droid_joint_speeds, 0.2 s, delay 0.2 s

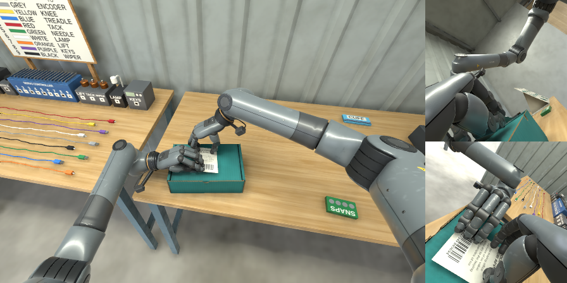R joints 65 34 -63 79 99 -60 -42, 591 26 104, -5 2 -100, 0 100 2, 34, tips 17 21 124, 26 72 125, 6 72 124, -15 72 121. L joints 18 17 -4 78 116 -85 -86, 519 42 102, -1 -88 -47, 2 47 -88, 0, tips 17 -38 124, 24 -50 125, 6 -50 124, -13 -48 122. Torso joints 652. Base. Head 0 46. Camera 131 0 628, 69 0 -72, 0 -100 0

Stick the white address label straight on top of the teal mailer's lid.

[-0.01, -0.02, -0.01, -0.03, -0.01, 0.01, -0.02, 0.64, 0.000, 0.000, 0.000, 0.000, 0.000, 0.000, 0.000, 0.000, 0.000, 0.000, 0.000, 0.000, 0.00, 0.00, 0.00, -0.01, 0.00, 0.00, 0.00, 1.00, 0.000, 0.000, 0.000, 0.000, 0.000, 0.000, 0.000, 0.000, 0.000, 0.000, 0.000, 0.000, 0.000, 0.000, 0.000, 0.00, 0.00, 0.00]
